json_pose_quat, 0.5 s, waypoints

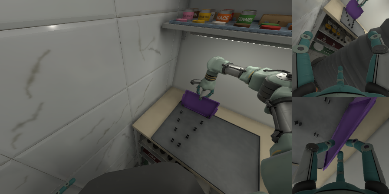R 583 -484 153, 5 -5 -100, 66 -74 7, 32, tips 0 -24 147, 21 12 147, -21 12 147. L 182 217 112, 52 -79 -32, -9 -43 90, 142, tips 0 82 147, 71 -41 147, -71 -41 147. Base. Camera 106 -15 640, 73 -12 -67, -17 -99 0
{"right": {"position": [0.583, -0.484, 0.153], "rotation": [0.033, 0.934, 0.356, 0.013], "gripper": 0.032, "thumb": [0.000, -0.024, 0.147], "index": [0.021, 0.012, 0.147], "middle": [-0.021, 0.012, 0.147]}, "left": {"position": [0.182, 0.217, 0.112], "rotation": [0.523, 0.807, 0.107, 0.253], "gripper": 0.142, "thumb": [0.000, 0.082, 0.147], "index": [0.071, -0.041, 0.147], "middle": [-0.071, -0.041, 0.147]}, "base": [0.000, 0.000, 0.000]}

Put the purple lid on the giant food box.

{"right": {"position": [0.583, -0.484, 0.154], "gripper": 0.012, "thumb": [0.000, -0.014, 0.147], "index": [0.011, 0.006, 0.147], "middle": [-0.011, 0.007, 0.147]}}
